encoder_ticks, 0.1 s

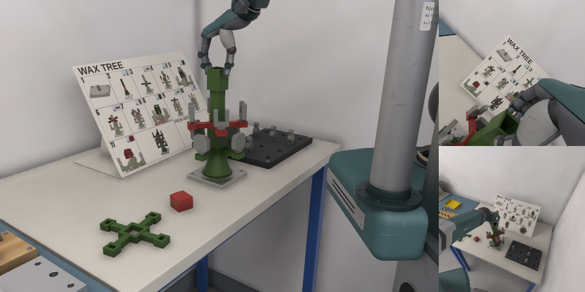R joints -51 2 114 25 -1, 367 397 1070, 2 1 -100, 62 79 2, 32, tips 15 23 125, 21 70 125, 4 70 125. Torso joints 580. Base. Camera -572 439 1220, 94 -5 -34, -5 -100 1
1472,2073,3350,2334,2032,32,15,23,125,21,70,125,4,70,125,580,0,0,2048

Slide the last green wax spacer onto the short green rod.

1472,2088,3366,2307,2039,17,16,31,123,21,64,124,4,66,125,580,0,0,2048
